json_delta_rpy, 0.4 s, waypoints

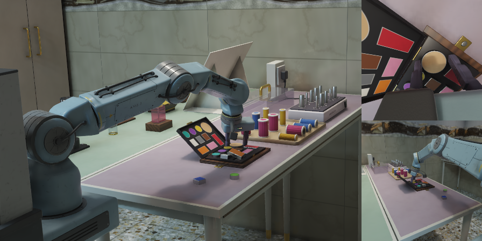R 802 -96 830, 22 21 -95, 70 -71 0, 50. Camera -925 -1009 1375, 82 52 -23, 53 -85 -5

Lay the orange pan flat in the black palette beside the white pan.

{"arm": {"position": {"x": -18.9, "y": 29.1, "z": 83.4}, "rotation": {"roll": -3.4, "pitch": 3.0, "yaw": -12.6}}}
